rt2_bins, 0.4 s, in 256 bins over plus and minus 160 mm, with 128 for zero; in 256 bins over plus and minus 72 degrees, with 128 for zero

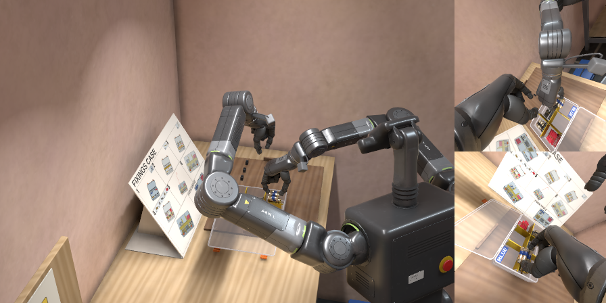R 481 150 108, 2 3 -100, 63 77 3, 18, tips 15 24 124, 15 68 125, 6 45 62, -10 42 56, -22 42 51. L 502 183 274, 0 0 -100, -39 92 0, 12, tips 15 -28 124, 15 -66 125, 6 -43 74, -10 -40 66, -21 -39 60. Camera -765 920 1221, 75 -36 -55, -44 -90 -1

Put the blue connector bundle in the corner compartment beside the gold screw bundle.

0 119 138 125 128 128 128 248 128 128 128 128 128 128 128 128 128 128 128 128 128 128 128 128 128 128 128 128 128 225 128 128 128 128 128 128 128 128 128 128 128 128 128 128 128
